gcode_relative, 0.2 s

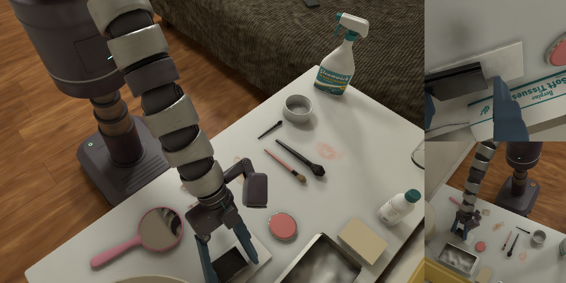R 862 -62 32, 61 4 -79, 11 99 13, 90. Camera 947 -253 745, -44 39 -81, 66 75 0

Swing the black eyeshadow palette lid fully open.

G91 G1 X-2.0 Y-7.1 Z0.4 A-1.7 B-2.2 C-0.4 S90.3
